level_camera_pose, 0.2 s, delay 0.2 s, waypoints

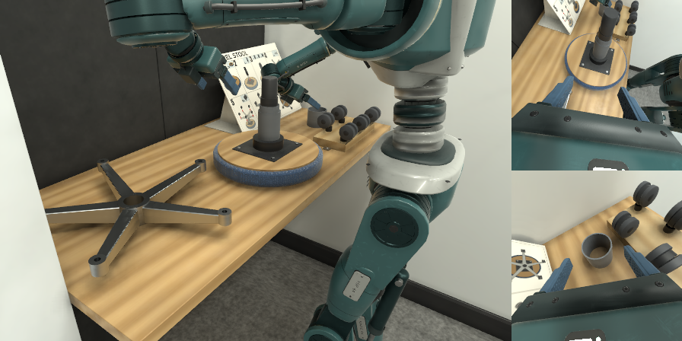R 195 408 1382, 68 58 45, 55 0 -84, 95. L -86 219 866, 37 70 61, 85 0 -52, 82. Base. Camera 507, 0 45 89, 100 -1 0
R549602595568558545555500416095 L479555466537570561585500448082 B500500500

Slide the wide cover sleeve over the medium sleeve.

R546604596574553541548500412095
